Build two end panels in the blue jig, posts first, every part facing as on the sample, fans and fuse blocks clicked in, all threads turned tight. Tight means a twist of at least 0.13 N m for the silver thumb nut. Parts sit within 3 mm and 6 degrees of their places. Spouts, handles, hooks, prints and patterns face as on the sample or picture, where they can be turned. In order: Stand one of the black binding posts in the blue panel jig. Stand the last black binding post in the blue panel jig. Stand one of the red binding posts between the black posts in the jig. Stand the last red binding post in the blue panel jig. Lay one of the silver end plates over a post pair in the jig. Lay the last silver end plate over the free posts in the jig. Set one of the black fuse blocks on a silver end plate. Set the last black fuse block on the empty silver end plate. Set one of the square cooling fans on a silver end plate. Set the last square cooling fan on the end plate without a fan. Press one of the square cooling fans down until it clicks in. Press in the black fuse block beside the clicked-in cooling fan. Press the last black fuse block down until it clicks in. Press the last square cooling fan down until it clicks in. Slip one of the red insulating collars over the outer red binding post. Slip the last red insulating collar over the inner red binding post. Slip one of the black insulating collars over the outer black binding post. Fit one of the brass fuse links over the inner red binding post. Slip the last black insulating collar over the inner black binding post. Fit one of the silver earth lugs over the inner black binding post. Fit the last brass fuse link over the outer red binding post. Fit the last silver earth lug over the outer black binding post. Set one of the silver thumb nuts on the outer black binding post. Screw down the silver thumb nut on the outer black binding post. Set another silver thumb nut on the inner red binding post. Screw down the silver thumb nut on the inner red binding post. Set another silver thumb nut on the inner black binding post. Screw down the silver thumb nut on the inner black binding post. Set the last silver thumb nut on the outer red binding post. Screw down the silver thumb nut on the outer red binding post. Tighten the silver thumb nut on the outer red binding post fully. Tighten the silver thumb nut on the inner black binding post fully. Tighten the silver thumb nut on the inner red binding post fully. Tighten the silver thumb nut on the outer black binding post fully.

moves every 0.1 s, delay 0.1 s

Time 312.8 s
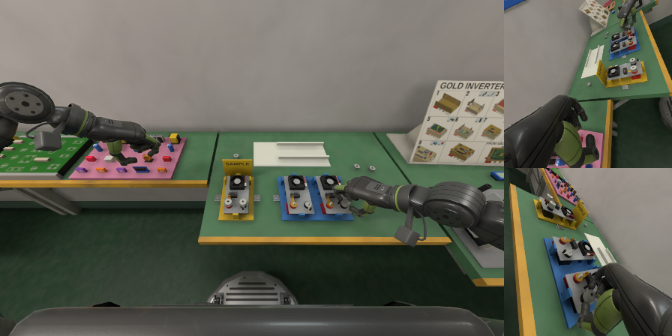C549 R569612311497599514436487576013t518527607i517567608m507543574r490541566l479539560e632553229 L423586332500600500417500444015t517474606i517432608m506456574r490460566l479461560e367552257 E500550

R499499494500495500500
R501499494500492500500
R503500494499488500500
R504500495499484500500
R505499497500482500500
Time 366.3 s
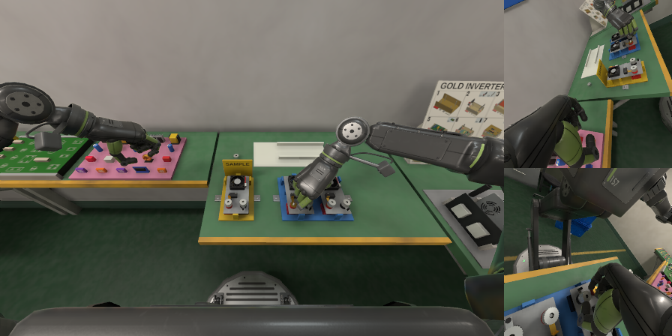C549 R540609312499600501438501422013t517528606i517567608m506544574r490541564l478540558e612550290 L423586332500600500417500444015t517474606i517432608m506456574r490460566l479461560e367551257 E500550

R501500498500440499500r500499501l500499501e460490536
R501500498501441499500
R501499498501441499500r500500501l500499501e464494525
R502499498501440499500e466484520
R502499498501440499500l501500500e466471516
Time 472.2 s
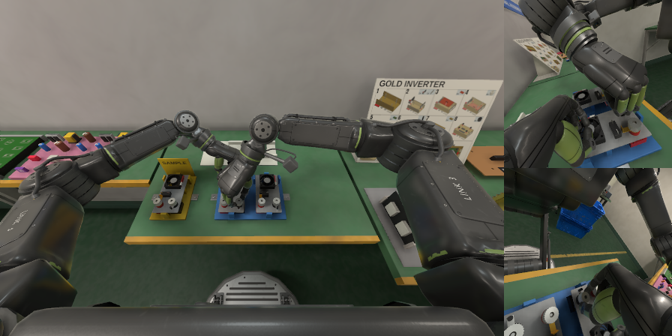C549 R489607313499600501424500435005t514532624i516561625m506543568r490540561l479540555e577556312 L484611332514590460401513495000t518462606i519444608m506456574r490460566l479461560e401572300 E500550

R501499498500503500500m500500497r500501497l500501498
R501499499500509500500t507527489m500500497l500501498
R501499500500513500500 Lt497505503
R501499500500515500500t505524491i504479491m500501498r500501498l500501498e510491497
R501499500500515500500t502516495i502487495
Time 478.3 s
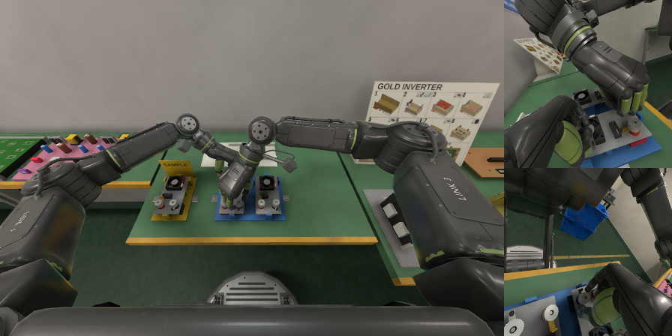C549 R489609313500600501427500432014t515526624i515567626m507543574r490540566l479539559e576557312 L484613332514590460401513495000t518462605i519444608m506456574r490460566l479461560e401573300 E500550

hold
R501500500
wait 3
Rt500505500i501493500
hold
R500500499500501500500t500505500i501492500
Rt500505500i500498499
R501500500500501500500t501505499i501493498
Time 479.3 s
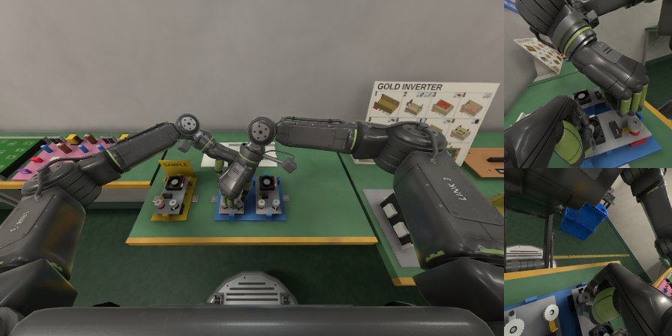C549 R489609313500600501427500432008t515530625i516562627m507543574r490540566l479539559e576557312 L484613332514590460401513495000t518462605i519444608m506456574r490460566l479461560e401573300 E500550

R501499500500503500500t501510497i502489496m500500498r500500497l500501498 Lt497503503
R501499499500515500500t501511496i502486495m500500497l501500497
R501500500500528500500t500509497i501488496m500500497r500500497l501500497
R501499500501535501500t500505498i500493498m500500497r500500497l501500497e522485493
R501499500501536501500t503507498i501492498m500500497r500500497
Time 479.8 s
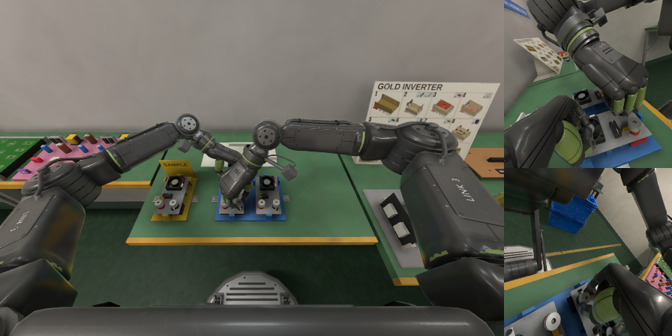C549 R489609313500600500414500450006t514531624i516560625m507543572r490540563l479539557e581556311 L484613332514590460401513495000t518462605i519444608m506456574r490460566l479461560e402573300 E500550

R501499500500536500500t504508498i501491498m500500497r500500497l500500498
R501498501500536500500t505510498i502490497m500500497r500500497l500500498e510489496
R501499501500536500500t505511497i501488496m500500497l500501498e508501497
R501499499500536501500t506512497i502487496m500500497r500501497l500501498 Lt497504503
R500499497500536500500t506513497i502487496m500500497 Lt496504503
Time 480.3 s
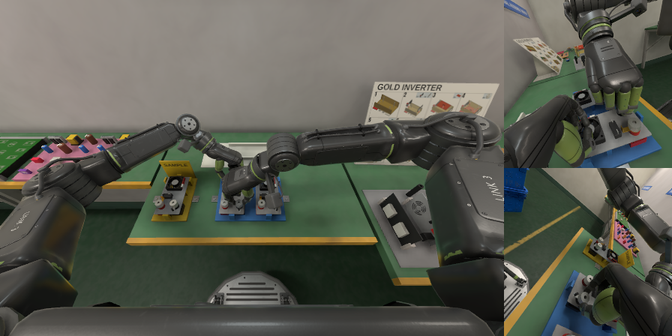C549 R489610313500600501401500513005t512531624i516560626m507543567r490540559l479539553e588550308 L484614332514590460401513495000t518462606i519444608m506456574r490460566l479461560e402573300 E500550

R500499498500534500500t507512497m500500497l500501499
R500499499501522501500t508513497m500501498r499501499l500501499
hold
hold
Rt509513496i501488496m500501499r500501499l500501499
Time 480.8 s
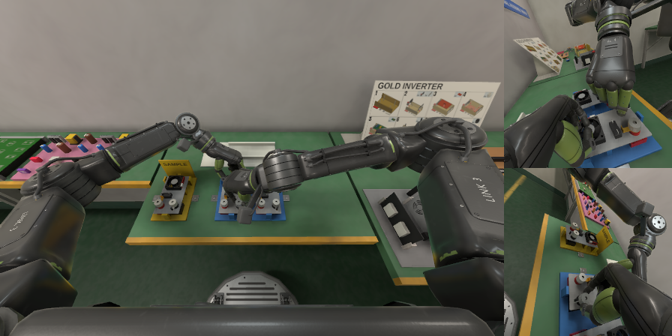C549 R489609313499600501417498556006t511531624i516559626m507544563r490541557l478541551e586552309 L484613332514590460401513495000t518462606i519444608m506456574r490460566l479461560e401573300 E500550

Rt507510497i501491497
R500499500500499499500t502503499i500497499m499500500l501500500
R501499500500497500500t500499500i500501500m500499501r500499501l500499501
R501499499500497500500t500497500i500503500
R501499499500494500500t500495500i500505500
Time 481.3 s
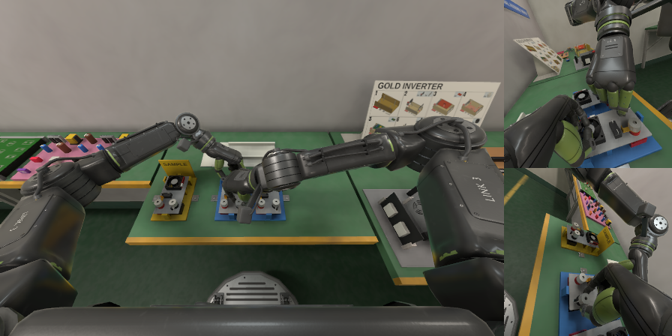C549 R489609313499600501416499553008t511530624i516560626m506545563r490542556l478541551e586552309 L484613332514590460401513495000t518462606i519444608m506456574r490460566l479461560e401573300 E500550

R501500499500481499500t502495500i499507499m500500502r500499504l500500501
R501500499500467499500t503498501i499505500m500499507l501498505e505483498 Le501503500
R501499500500463500500t503501500m499499508r500500507
R500498501500464501500m500498505r500500505l501499503
R500499500500463501500t501501500i500499500m500499503r500501503l500500502e495514503
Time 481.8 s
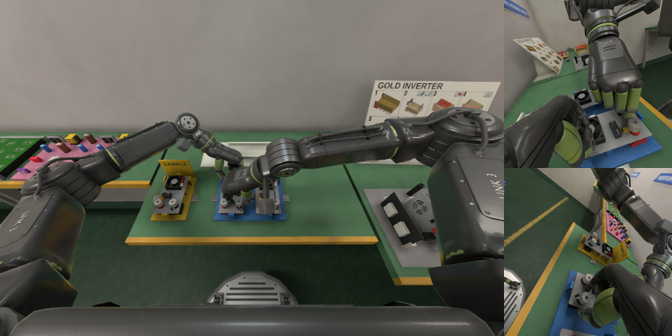C549 R489609313500600501401500516015t514525624i515568626m507543569r490540561l478539555e587547308 L484613332514590460401513495000t517462606i519444608m506456574r490460566l479461560e401573300 E500550

R500499499500460500500m500500502r500500502l500500502
R501500498500458500500
R500499498500458500500l501500502
R500499498500468500500m500501501r500500501
R500499499500485500500m500501501
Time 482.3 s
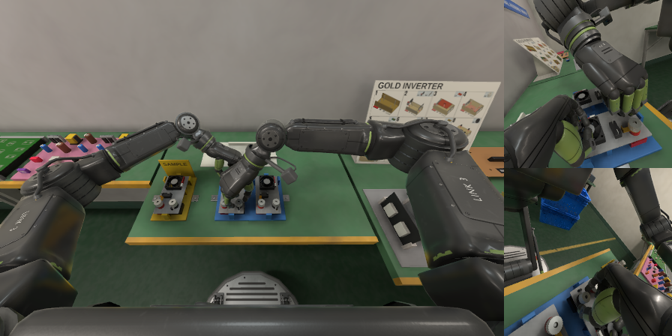C549 R489609313500600501416501446014t515526624i515567626m506542573r490540566l478539558e580555311 L484613332514590460401513495000t518462606i519444608m506456574r490460566l479461560e401573300 E500550

Rm500501501
hold
Rt501502500i500498500
Rt500505500i500494500
Rt500505500
Rt500505500i500494500
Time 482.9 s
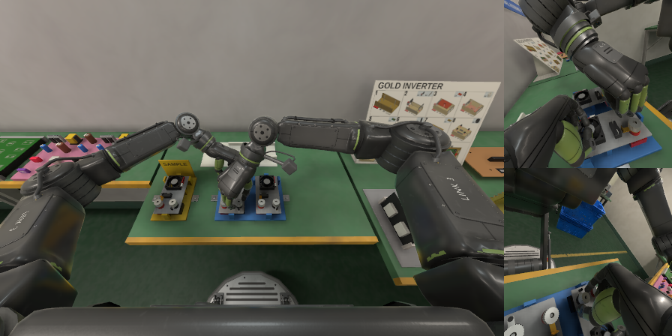C549 R489608313500600501424501435011t515528624i515565626m506543574r490540566l479539559e577557312 L484613332514590460401513495000t518462606i519444608m506456574r490460566l479461560e401573300 E500550

Rt500503499i500496499 Lt497505503
Rt501513496i502486495m500500498r500500498l500500499
Rt502523491i504477490m500500497r500500497l500500497
Rt503527489i505473488m500500497
Ri505474488m500500497r500500497
Rt502527489i505473488m500500497r500500497l501501498
Rm500500497l501501498
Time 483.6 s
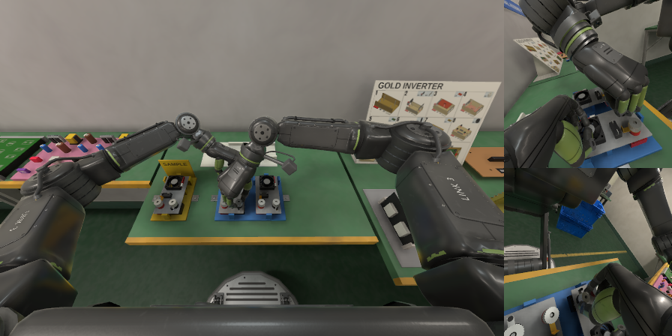C549 R489609313500600501423501436005t516532624i516561625m507544570r490540563l479539556e577557312 L484613332514590460401513495000t518462605i519444608m506456574r490460566l479461560e401573300 E500550

Rm500500497r500500497l501501498
Rm500500497l500500498
Rm500500497r500501497l500500498
R501499499500503500500
R501499499500509500500m500500497r500501498l500501498
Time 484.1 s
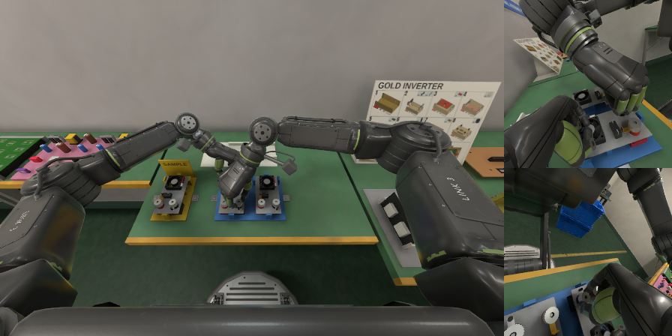C549 R489609313500600501422500437005t516532624i516561625m507544565r490541558l479540553e578556312 L484613332514590460401513495000t518462605i519444608m506456574r490460566l479461560e401573300 E500550

R501499499500513500500e511493497
R501499499500514500500m500501498r499501498 Lt497504503
R501499499500515500500
R501499500500515501500
R500499500500514501500
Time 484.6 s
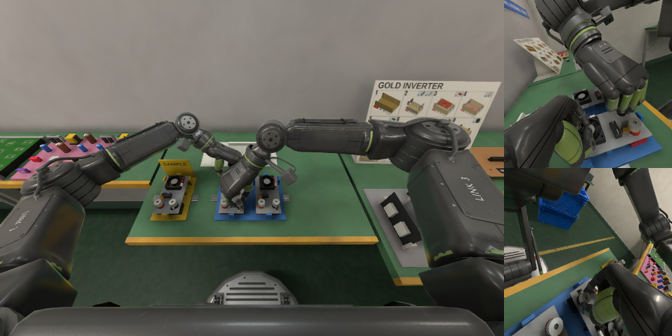C549 R489608313500600501410500457005t512533624i517560625m507545563r490542556l478541551e582554310 L484613332514590460401513495000t518462605i519444608m506456574r490460566l479461560e401573300 E500550

R500499500500514500500t507526490r500501499l500501500
R500499500500514500500
R500499500501514500500
R500499500501514500500t510527489
R501499501500514500500e505487498
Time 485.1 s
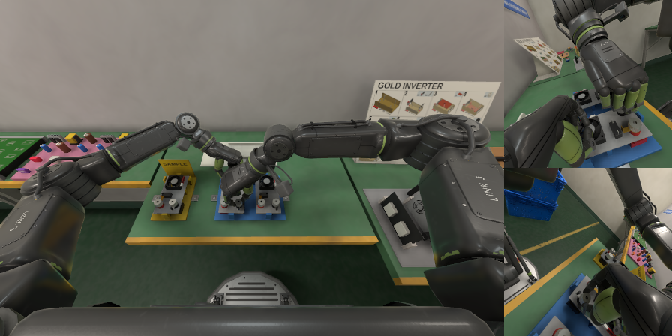C549 R489608313500600501402500482004t510533623i517559625m507545563r490543556l478542551e586551309 L484613332514590460401513495000t518462605i519444608m506456574r490460566l479461560e401573300 E500550

R501498501500515500500
R500499501500515500500t513527489i503475488
R501499501500515500500
R501498501500515500500
R501499500501511500500t514527489
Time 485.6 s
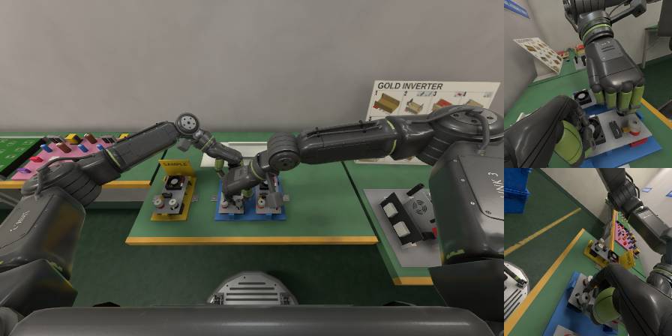C549 R489609313499600501400499508004t510533624i517559625m507545563r490543556l478542551e587546308 L484613332514590460401513495000t518462605i519444608m506456574r490460566l479461560e401573301 E500550

R501499500
hold
Rt515527489i503476489
hold
R501499500500505500500 Lt497503503
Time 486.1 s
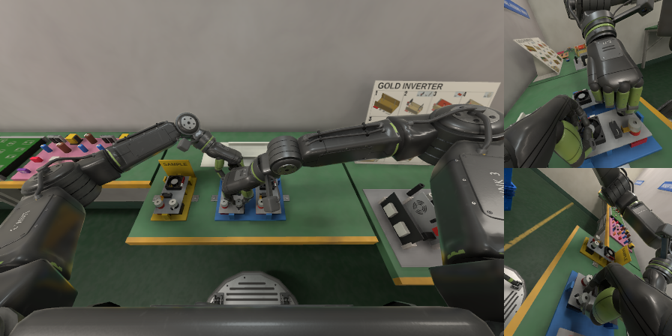C549 R489609313499600501401499515005t511532624i516559625m507545563r490543556l478542551e587546308 L484613332514590460401513495000t518462605i519444608m506456574r490460566l479461560e401573300 E500550

R501499499500511500500
R501499499500514500500
R501499499500515500500
R501499499500512500500 Lt496504503
hold
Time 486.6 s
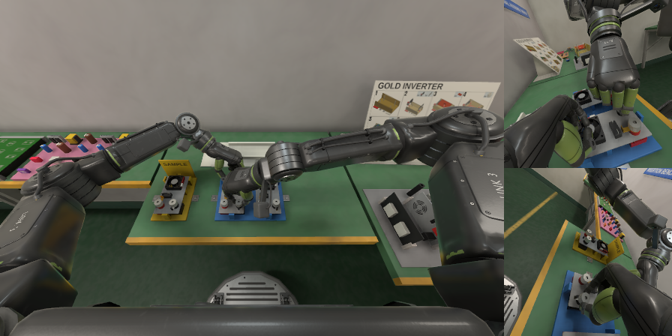C549 R489609313499600501406499534006t513532624i516559625m507545563r490543556l478542551e587547308 L484613332514590460401513495000t518462605i519444608m506456574r490460566l479461560e401573300 E500550

Rt513528488i504477490
hold
hold
R499499498500504500500i501474488
R499499497500510500500
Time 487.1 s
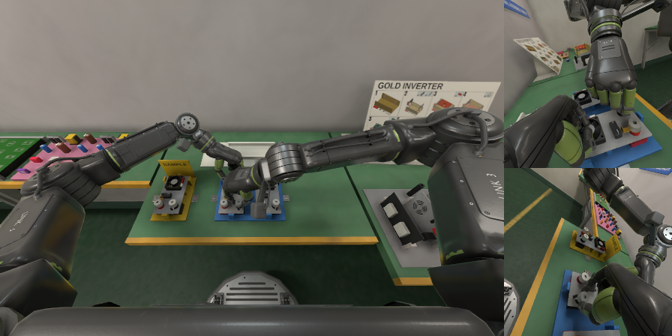C549 R489609313500600502408499539005t516532624i520560625m507545563r490543556l478542551e587548308 L484613332514590460401513495000t518462605i519444608m506456574r490460566l479461560e401573300 E500550

R499499497499513500500
R500499499500514500500t514528488i504476489e495503503
R501499500500511500500
hold
Rt511529488i504478491 Lt497503503
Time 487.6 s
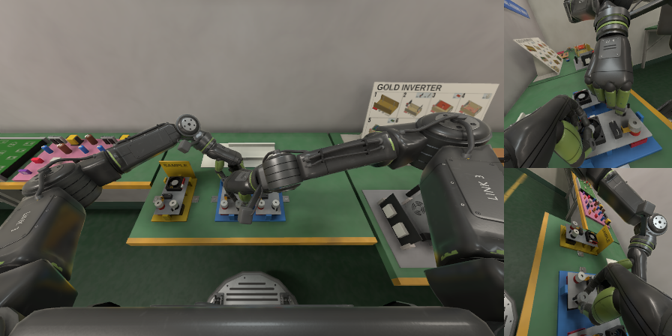C550 R490610314500600501417499556005t518532624i516558625m507545563r490543556l478542551e585550309 L484614332514590460401513495000t518463606i519444608m506456574r490460566l479461560e401573300 E500550

hold
Rt508526489i504479491
R497499495499498501500t504513496i500488496
R496499494499495501500t499500500i498499499
R496499495500493500500t499497500i498502500
R497499496500492500500t501496500i499504500
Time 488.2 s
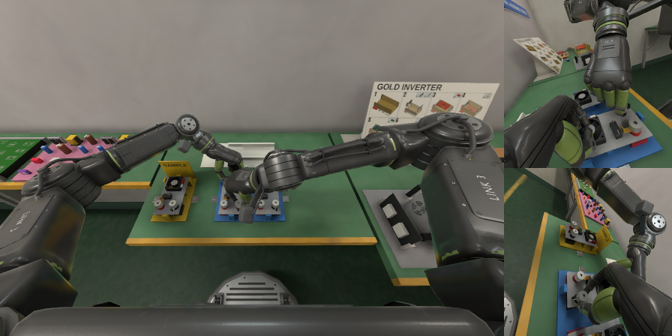C550 R489610314499600501416499554006t517531624i517560625m507545563r490543556l478542551e586550308 L484614332514590460401513495000t518463606i519444608m506456574r490460566l479461560e401573300 E500550

R499492497500493500500t501496500i499505500m500499503r500499502l500499502 L503498498
R502483499500495500500t500497500i499505500m500499506r500499504 L507489499
R506481499500489500500t498499500i499503500m500500507r500497505l501498506 L522483499
R511485499500478500500m500500504r500499506l501499503 L542483499t501499499
R515490499500470499500m500500502l501497504 L554490499t503498498e535496520
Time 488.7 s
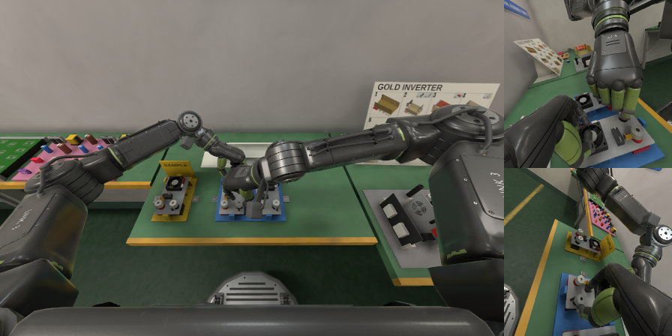C550 R490604313500600501409499541014t517526624i515567625m507544568r490541559l478541554e588545307 L488610331514590459401513495000t515465608i519444608m506456574r490460566l479461560e404572302 E500550

R516493499500468500500m499500502r500500504l501499503 L553497499t503497498
R515495499500466500500r500500502 L541503499
R515497499499465500500m500500502r500500502 L524508499
R515498499500464500500m500500502l500500501 L509509499
R515499498500465500500m500500502l500500501 L502504499
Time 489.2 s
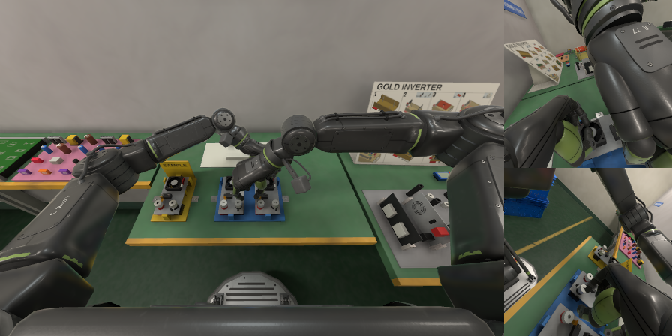C550 R498601313500600501401500483014t516526624i515567625m506544571r490540565l479539558e593546304 L511610331513590459401512495000t518462606i519444608m506456574r490460566l479461560e419572309 E500550

R514501498500466500500m500500502
R513503498500469500500m500500502
R510506499500476500500e491504505
R506509499500485499500e492504504
R503508499500493499500e496504502
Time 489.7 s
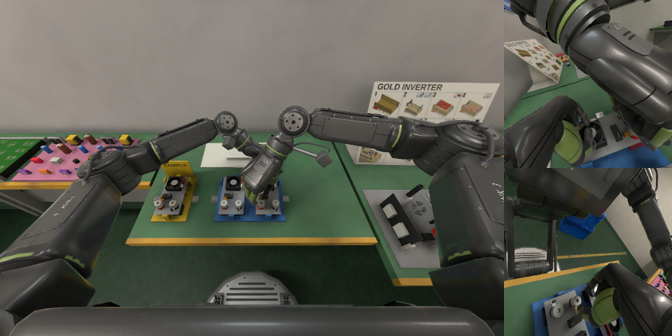C550 R505603312499600501426500432014t516526624i515567625m506543574r490540566l479539559e591552306 L511611331514590459401513495000t518462606i519444608m506456574r490460566l479461560e420573309 E500550

Re498501501
hold
R499498499501500500500
hold
hold
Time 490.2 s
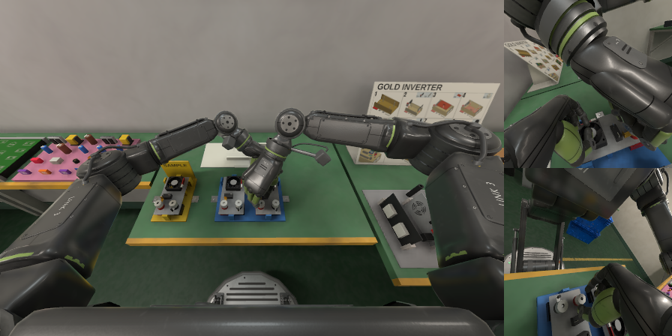C550 R506605312499600501431500428014t516526624i515567625m506544574r490540566l479539559e590553306 L511611331514590459401513495000t518462606i519444608m506456574r490460566l479461560e420573309 E500550

hold
L499499499
R499499499
L499499499
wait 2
R500505498 L500504499
R500510498 L500508499
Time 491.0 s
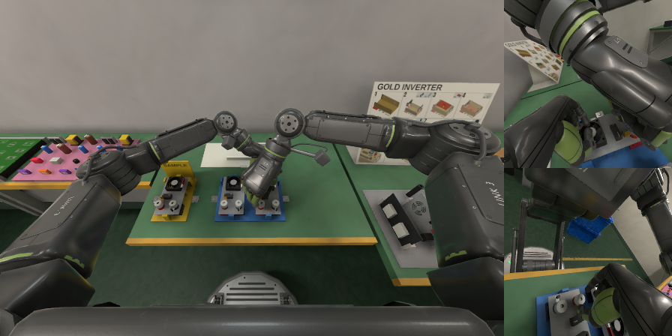C550 R506605312500600501431501428014t516526624i515567625m506544574r490540566l479539559e589553306 L511611331514590459401513495000t518462606i519444608m506456574r490460566l479461560e420573309 E500550

R500512499 L500508499
R500509499 L500505499
R500505499 L500504499
L500505499t499501501
hold
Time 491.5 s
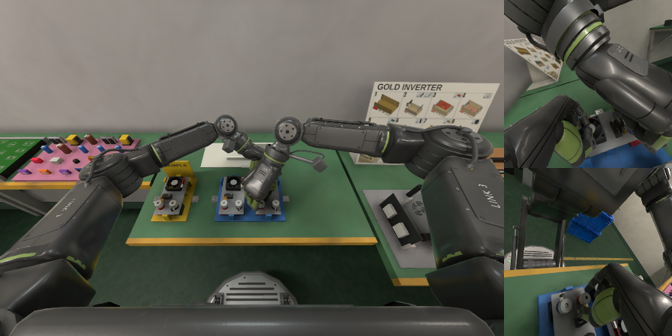C550 R506610312500600501431501428014t516526624i515567625m506544574r490540566l479539559e589556306 L511614331514590459401513495000t519461605i519444608m506456574r490460566l479461560e421575309 E500550

hold
Lt498503502
R500499499
Rt499505500i500495500 Lt497503503
Lt497504503
R500499500500501500500t499505500i500495500 Lt497504504
Rt500505500i501495500
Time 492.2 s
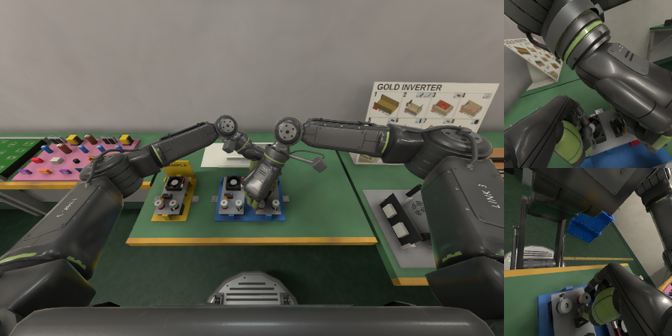C549 R506610312500600501431501428009t515530625i515563626m506544574r490540566l479539559e590556307 L511614332514590460401513495000t519461604i519444608m506456574r490460566l479461560e421575309 E500550

R500499500500501500500t500503499i500496499 Lt496504504
Rt501507497i501492497m500500498r500500498l500501498 Lt496504504
R500499499500509500500t501512496i502487495m500500497r500500497l501500497 Lt496505504
R500499499500523500500i502488496 L500505499t496505504
R500498499500534500500t502513497m500500497r500500497l501501497
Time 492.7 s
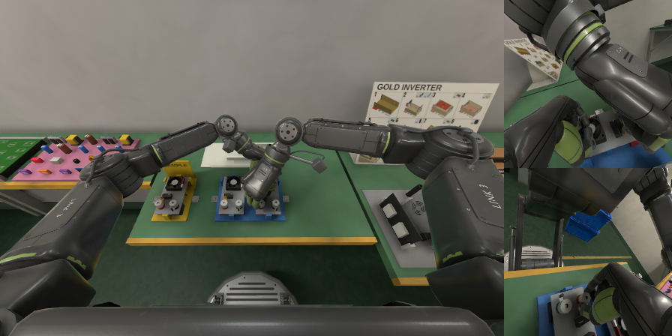C549 R506610312500600501426501432006t515531624i516560625m506544573r490540564l479539558e591556306 L511614332514590460401513495000t518461605i519444608m506456574r490460566l479461560e421575309 E500550

R500498499500537500500m500500497r500500497l501500498e524488486 Lt495505504
R500499500500537501500m500500497l500500498 Lt495505504
R500499500500537500500m500500497r500500497l500500498 Lt495505504
R500499499500537500500
R500499499500536500500m500500497r500501497l500501498 Lt495505504
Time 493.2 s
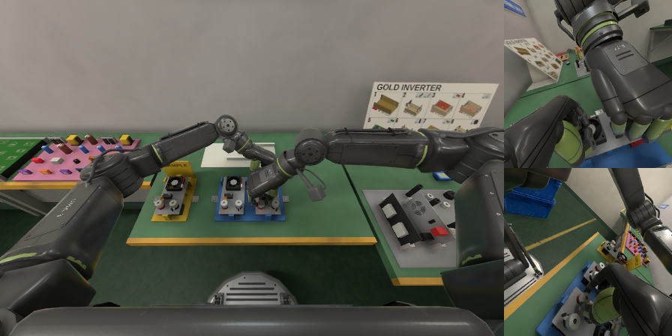C549 R506610313500600501400500498006t515531624i516560625m507544568r490540560l479540554e602549299 L511614332514590460401513495000t518462606i519444608m506456574r490460566l479461560e421575309 E500550

R500499499500536500500
R500499499500536500500m500500497r500501498l500501498
R500499500500531501500
R499499500500517501500 Lt495506504
Rm500501498r499501499l500501499
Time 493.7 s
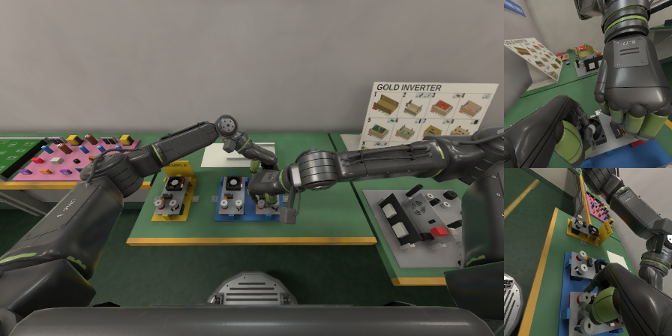C549 R506610313500600501415499552006t514532624i516561625m507544564r490541557l478541551e603551299 L512614332514590460401513495000t518462606i519444608m506456574r490460566l479461560e421575309 E500550

hold
hold
R500499499500498500500t502507498i501494498
R500499499500497500500t500501500i500499500m500499501
R500499500500497500500t500498500i500502500r501500500l500499500
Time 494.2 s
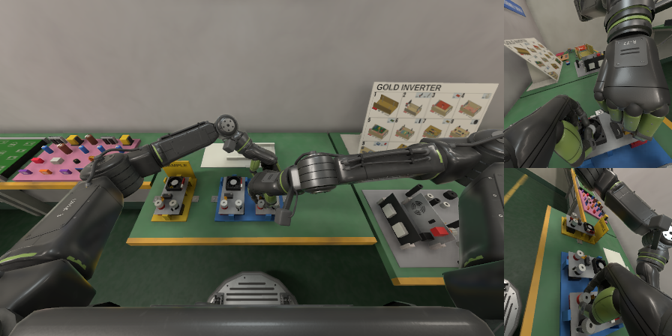C549 R506610313499600501416499554007t514531624i516561625m507545563r490542556l478542551e602552299 L511614332514590460401513495000t518462606i519444608m506456574r490460566l479461560e421575309 E500550

R500499500500495499500t500496500i500504500 Lt494505504
R500499499500483499500t500496500e501485499 Le500503499
R500500499500472499500i500503500m500500501r500499501l501500501 L499506499
R500499500500467500500m500499505r499499502
R500499500500465500500t501500500i500501500m500499507r500499506l501499505
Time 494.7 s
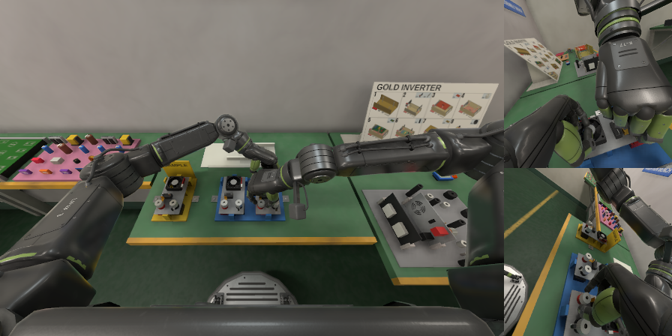C549 R506610313500600501404500527013t514527624i516566625m507544564r490541557l478541551e603547299 L512614332514590460401513495000t517462606i519444608m506456574r490460566l479461560e421575309 E500550

R499499500500465500500t501500500m500498505r500499505l500499504e495512505
R499499499500461500500m499500505l500500505e490528508 Lt495505503
R500500499500457500500i499501500m499501504r500500502l500499504
R500500499500455500500r500500502l501499504
R500499499500456500500r500500502
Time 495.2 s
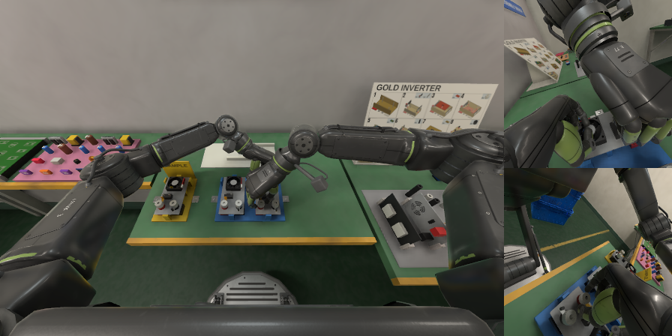C549 R506610313500600501410501457014t515527624i515567625m506543572r490540563l478540558e598554302 L512614332514590460401513495000t517462606i519444608m506456574r490460566l479461560e421575309 E500550

R499499499500469501500m500500501r500500502
R499499500500487500500m500500501r500500502
hold
R501499499500500500500
hold
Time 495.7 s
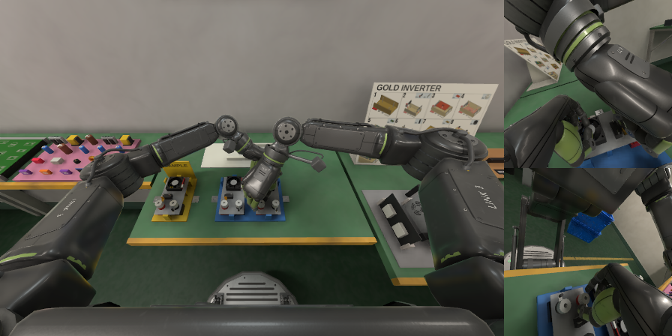C549 R505610312500600501431501428014t515527624i515568625m506543574r490540566l479539559e589557307 L512614332514590460401513495000t517462606i519444608m506456574r490460566l479461560e421575309 E500550

Rt500504500i500496500
R500500500t500505500i500495500e499495501
R501500500500501500500t500505500i500495500e501496500 Lt496505502
Rt500499500i500494500
R500499500500501500500i501494500
